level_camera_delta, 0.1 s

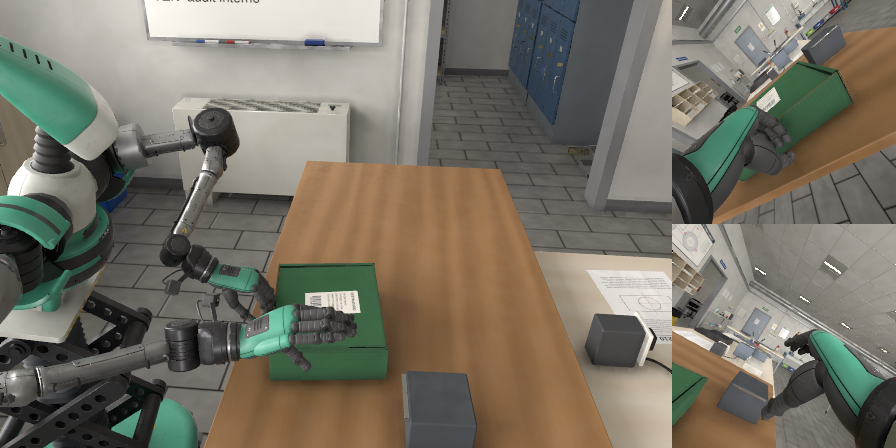R -13 603 676, 80 58 12, 59 -81 -1, 96, tips 15 -12 123, 21 106 124, 4 106 126, -13 107 122, -28 104 102. L -162 752 924, 34 94 -3, -94 34 7, 13, tips 15 -33 124, 21 -61 125, 4 -61 125, -12 -61 121, -28 -63 109. Base. Camera 1597, 0 49 87, 100 -1 0

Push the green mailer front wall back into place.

R500500500t500500500i500499500m500500500r500500500l501500500 L497499501t500500500i500500501m500500500r500500500l500500500 B500500500
